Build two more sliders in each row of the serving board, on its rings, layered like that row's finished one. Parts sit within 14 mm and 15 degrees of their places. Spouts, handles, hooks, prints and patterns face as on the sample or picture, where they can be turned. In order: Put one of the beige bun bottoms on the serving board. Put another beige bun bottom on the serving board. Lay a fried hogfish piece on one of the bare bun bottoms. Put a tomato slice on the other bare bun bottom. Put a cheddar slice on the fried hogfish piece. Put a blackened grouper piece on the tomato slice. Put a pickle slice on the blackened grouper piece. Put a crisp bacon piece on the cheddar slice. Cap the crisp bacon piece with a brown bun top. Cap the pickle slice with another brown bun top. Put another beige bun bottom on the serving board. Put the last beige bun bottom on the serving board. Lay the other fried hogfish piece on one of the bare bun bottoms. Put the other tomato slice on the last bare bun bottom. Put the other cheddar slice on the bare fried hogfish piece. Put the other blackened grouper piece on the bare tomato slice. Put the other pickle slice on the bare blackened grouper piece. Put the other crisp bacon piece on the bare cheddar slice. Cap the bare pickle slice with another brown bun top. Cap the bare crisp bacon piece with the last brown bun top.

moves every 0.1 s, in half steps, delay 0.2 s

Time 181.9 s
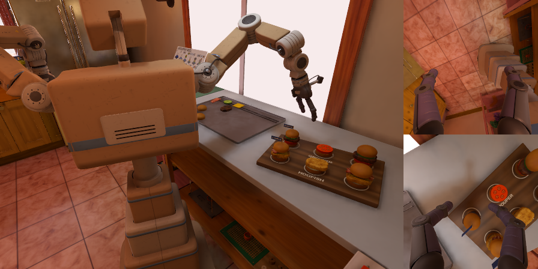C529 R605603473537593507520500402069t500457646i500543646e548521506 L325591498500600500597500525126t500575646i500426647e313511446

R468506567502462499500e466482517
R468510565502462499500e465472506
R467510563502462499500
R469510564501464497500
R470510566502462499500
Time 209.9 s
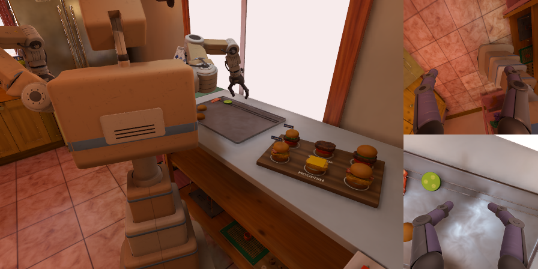C529 R550620580520594527582500443067t500458646i500542647e491541535 L325591498500600500597500525126t500575646i500426647e313511445

R460516587503470501500
R463522579503472501500
R474524555503480501500
R485526532503488501500
R497514513
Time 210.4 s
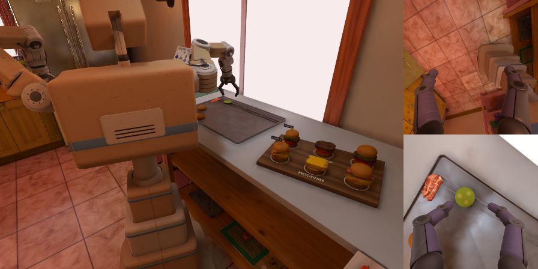C529 R539626602512594531594500466067t500458646i500542647e499547537 L325591499500600500597500525126t500575646i500426647e313512445

R501504502
hold
hold
R501498497500498500500
R501500497
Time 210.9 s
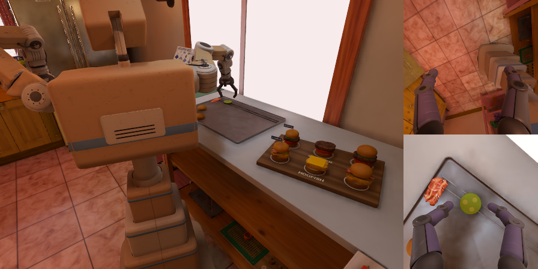C529 R538628604511594533595500467067t500458646i500542647e501549537 L325591498500600500597500525126t500575646i500426647e313511445

R502512495
R502524495
R500532496
R501530497
R500524496
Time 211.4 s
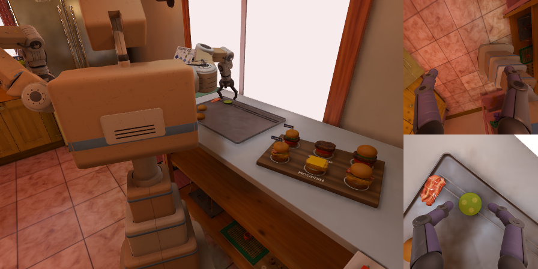C529 R539633604511594532595500468067t500458646i500542647e501552538 L325591498500600500597500525126t500575646i500426647e313511445

R498514496
R499506498
hold
hold
hold
